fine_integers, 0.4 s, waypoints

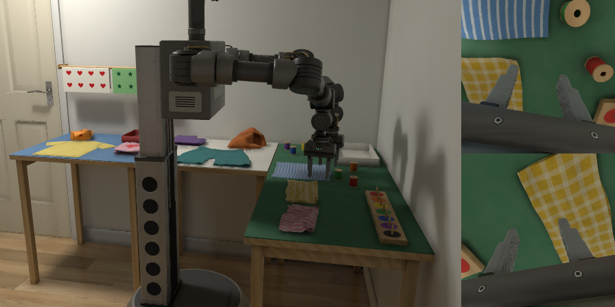R 523 -48 851, 0 0 -100, -97 26 0, 53. L 572 129 851, -1 0 -100, 96 -27 -1, 52. Base. Camera 398 -1638 1332, -13 96 -25, 99 13 1
52300,-4789,85097,-19088,24929,4,5346,57201,12887,85081,-25056,-18932,121,5248,0,0,0

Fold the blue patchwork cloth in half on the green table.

51172,-2236,86135,-17474,26085,-10,5346,58509,14777,86135,-26146,-17379,66,5548,-7,0,0
